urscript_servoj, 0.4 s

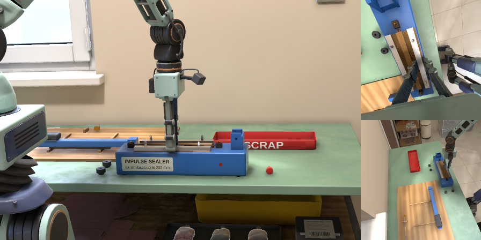R joints 55 40 11 109 -13 33 -124, 355 -331 91, -1 1 -100, -100 2 1, 21. Torso joints 417. Base. Camera -1110 -613 504, 96 17 -23, 16 -99 -5
servoj([0.9570, 0.6922, 0.1977, 1.9034, -0.2230, 0.5791, -2.1677])
rq_move(215)
set_torso([0.417])
set_base([0.000, 0.000, 0.0000])

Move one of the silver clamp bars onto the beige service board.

servoj([0.9567, 0.6927, 0.1971, 1.9045, -0.2241, 0.5760, -2.1669])
rq_move(238)
